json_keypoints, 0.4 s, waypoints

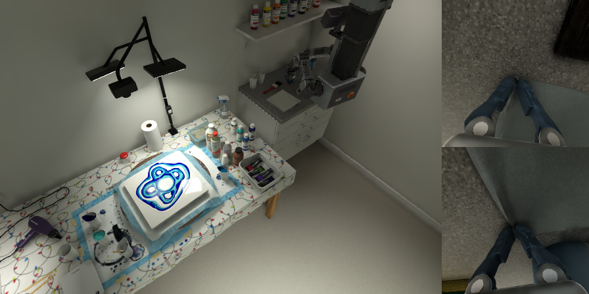R 486 -149 123, 3 -15 -99, 99 16 1, 2. L 452 37 123, 0 0 -100, 99 16 0, 2. Base. Camera -971 1363 1452, 59 -26 -76, -44 -90 -3
{"right": {"points": [481.9, -130.9, 242.0, 474.9, -150.8, 123.4, 496.8, -147.2, 123.5]}, "left": {"points": [451.9, 36.1, 242.9, 463.2, 38.4, 122.9, 441.4, 34.8, 122.9]}, "base": [0.0, 0.0, 0.000]}

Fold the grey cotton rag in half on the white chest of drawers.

{"right": {"points": [482.8, -129.2, 240.0, 476.6, -149.8, 121.5, 496.3, -146.6, 121.6]}, "left": {"points": [453.4, 36.8, 239.8, 462.9, 38.5, 119.8, 443.2, 35.2, 119.9]}}
